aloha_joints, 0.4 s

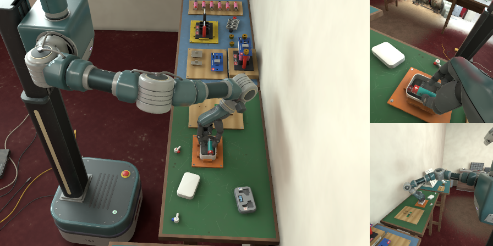R joints 91 14 -117 56 -70 111 39, 551 -159 41, 4 -37 -93, -99 -13 0, 11, tips 17 29 124, 15 66 125, 7 45 63, -10 43 56, -22 42 51. Torso joints 669. Base. Camera 581 -992 1049, -9 67 -74, 99 13 0
[1.591, 0.247, -2.037, 0.981, -1.220, 1.939, 0.680, 0.11, 0.017, 0.029, 0.124, 0.015, 0.066, 0.125, 0.007, 0.045, 0.063, -0.010, 0.043, 0.056, -0.022, 0.042, 0.051, 0.669, 0.000, 0.000, 0.000]

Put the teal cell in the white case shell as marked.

[1.641, 0.281, -2.032, 1.091, -1.264, 1.936, 0.585, 0.15, 0.014, 0.026, 0.124, 0.015, 0.065, 0.125, 0.006, 0.044, 0.071, -0.010, 0.041, 0.063, -0.021, 0.040, 0.057, 0.669, 0.000, 0.000, 0.000]
